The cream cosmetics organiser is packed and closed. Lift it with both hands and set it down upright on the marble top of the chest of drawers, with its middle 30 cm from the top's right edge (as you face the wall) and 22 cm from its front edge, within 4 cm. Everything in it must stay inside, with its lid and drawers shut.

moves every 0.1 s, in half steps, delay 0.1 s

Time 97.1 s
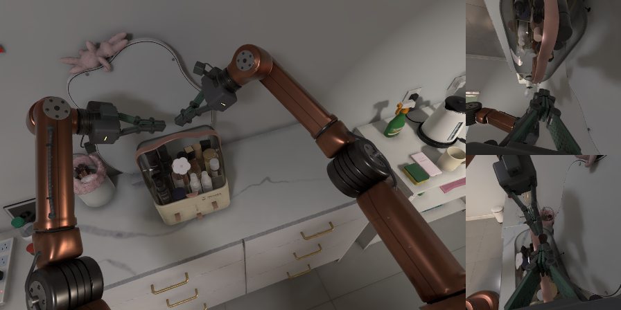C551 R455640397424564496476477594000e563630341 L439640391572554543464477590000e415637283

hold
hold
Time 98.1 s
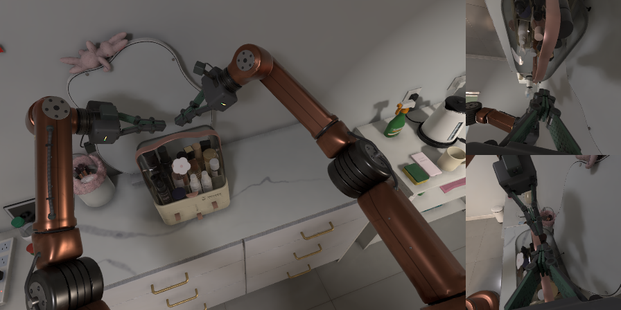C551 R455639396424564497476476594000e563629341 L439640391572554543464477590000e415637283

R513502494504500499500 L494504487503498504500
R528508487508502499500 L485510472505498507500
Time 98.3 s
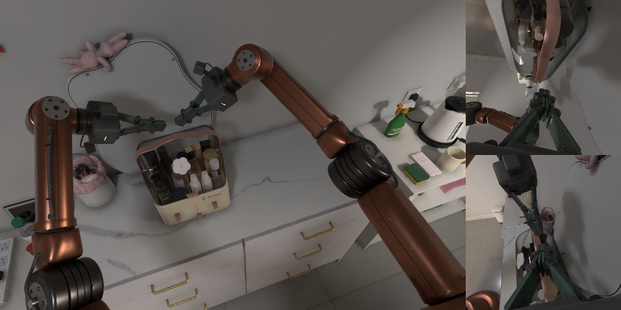C551 R456639396424564497476476594000e563630341 L439640391572554543464476590000e415637282

R558518475516504497500 L470518447509494517500
R583526464523504494500 L457524422514494522500
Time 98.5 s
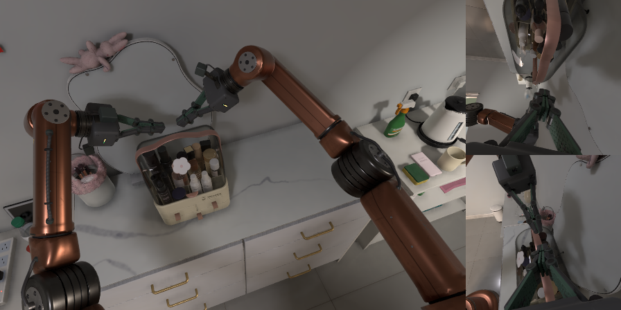C551 R458641395424565499477474594000e569633344 L437641388570555545463474589000e411640278

R608534458529506493500 L443534403518492529500
R624542455533506492500 L431542393520490531500
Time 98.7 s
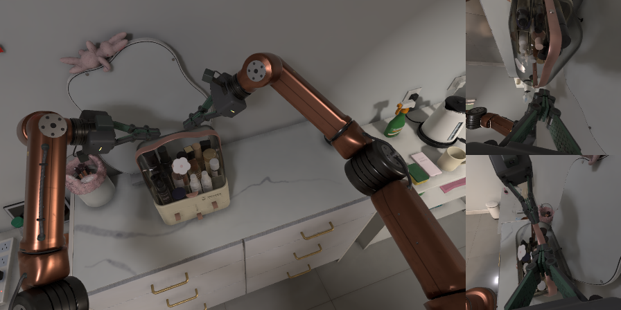C551 R466643392425566506478467592000e581637346 L433643382565558549463467587000e404645270

R633552461535506490500 L419548391521490535500
R637556471535506490500 L412554396521490535500e429532348
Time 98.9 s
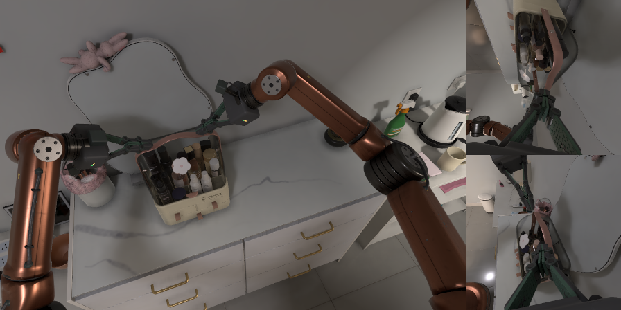C551 R475646389427567514479459589000e594640348 L427647374558561555464459584000e397649259

R638562485537506489500 L405558406521490537500
R636566497537506489500 L397564417521490537500
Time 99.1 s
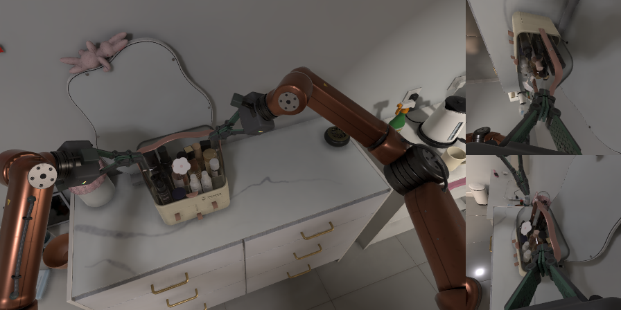C551 R483649388428567519479453586000e601641347 L422650368552562558465453581000e395650253

R625576518537506489500 L393574438519490537500
R612584536535506490500 L392584463519488537500
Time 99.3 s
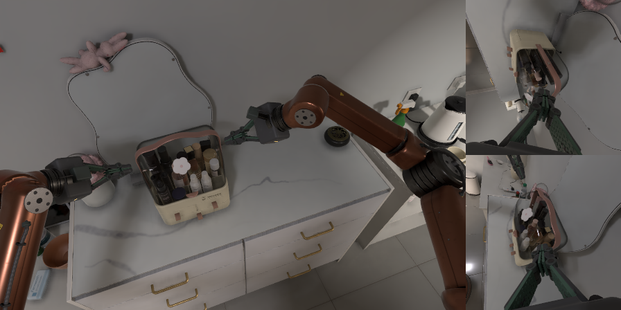C551 R495656388431566530480443580000e618645345 L412656360542564565468444576000e389653237

R573592556535506490500 L409590503519488535500
R533594571535506490500 L434592539520490533500
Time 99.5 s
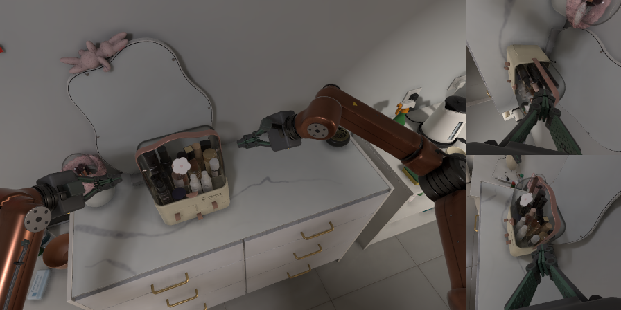C551 R503662391433565537480437575000e626647342 L404663359534564569471437572000e388655231

R496580566529506491500 L464576558518492529500
R477558553523504492500 L488558557514494522500
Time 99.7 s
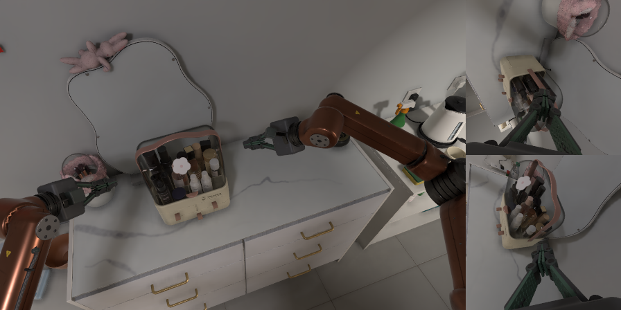C551 R504670397436563543479431569000e626650342 L400669363527563573475431569000e389659231

R476532533 L501532540509494515500
L506514521
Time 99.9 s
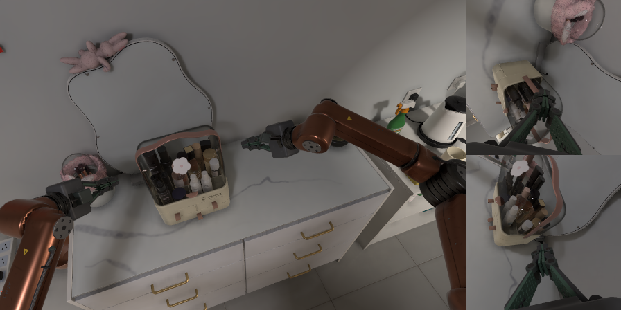C551 R501673401437562547478428566000e624651343 L400673367523562575478428566000e389661232

R495504505504502499500
hold
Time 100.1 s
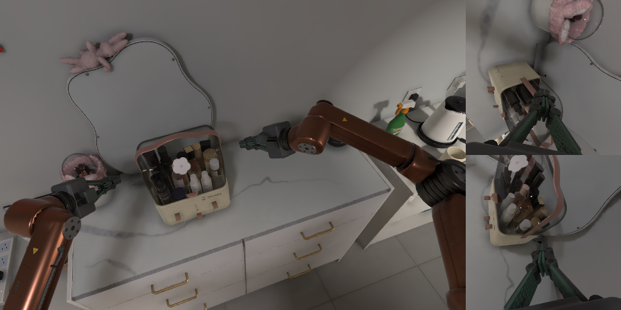C551 R501674401437562547478428565000e623652343 L400673368522562576478428565000e390662233

R500500500
hold
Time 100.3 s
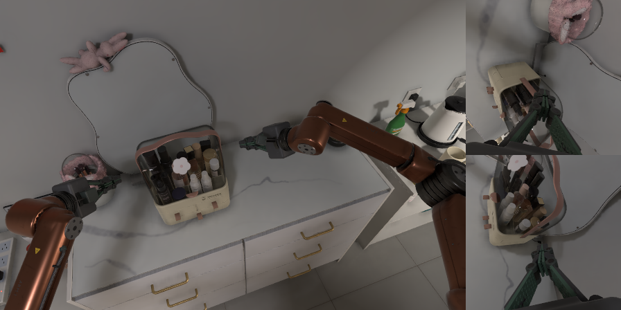C551 R501674401438561548479427565000e623652343 L400674368521562576478427565000e390662233

hold
R494502501 L505504505
R485508505 L511510514
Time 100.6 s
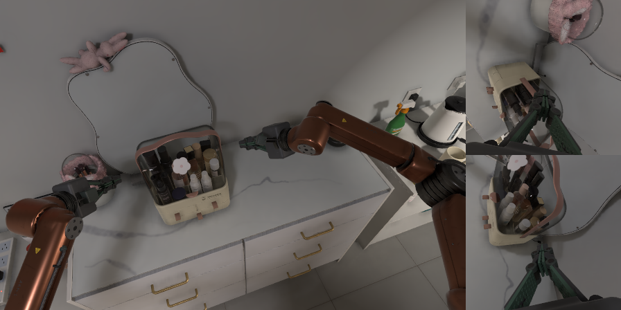C551 R501674401438561548479427565000e623652343 L400674368521562576478427565000e390662233

R469518508 L521518527
R453524511 L529524537
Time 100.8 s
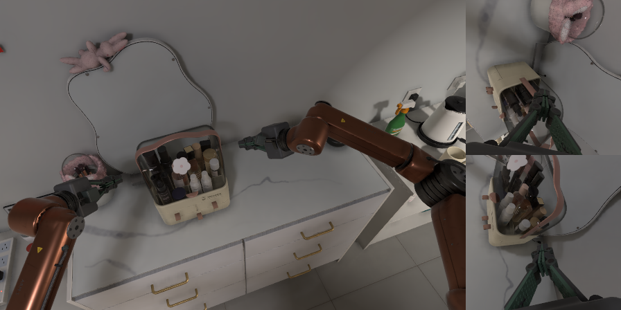C551 R499675402438561548479427565000e621652343 L402675370521562576478427565000e390663234

R445526510 L538524542
R440524507 L546524542
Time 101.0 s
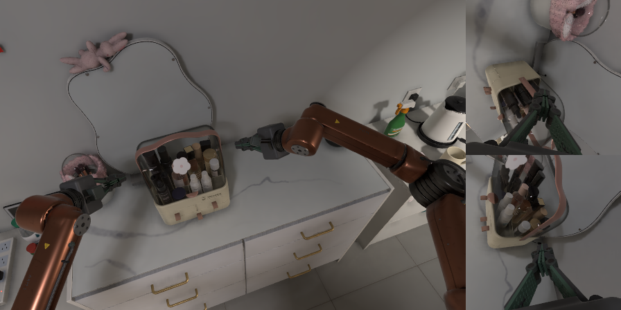C551 R495677403438562548479427565000e617653344 L404677373522562576478428565000e391664237

R443518502500500500500 L547518536
R449512497 L546512528
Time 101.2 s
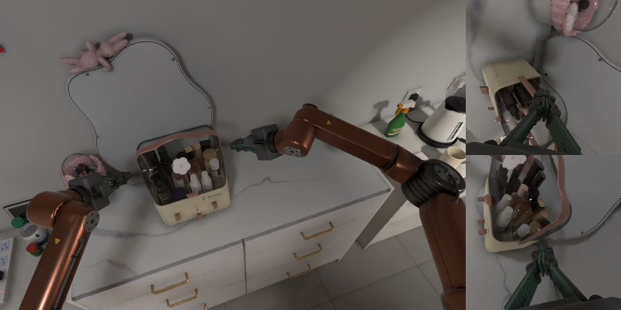C551 R490679403438562548479427565000e613654345 L407679376522562576478428565000e392666240

R460506495 L536506520
R473502495 L527504511
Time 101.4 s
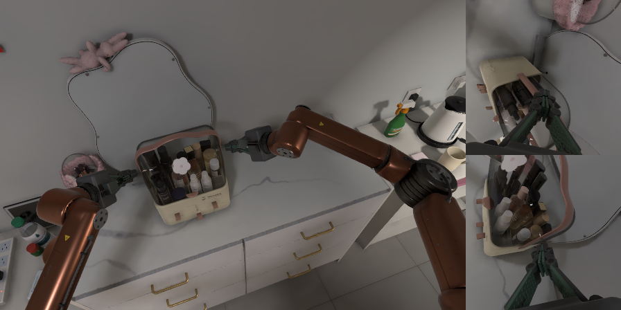C551 R487679403438562548478427565000e610654346 L411679378521562576478428565000e393667242

R478502492 L522500508
R480500491 L524500508
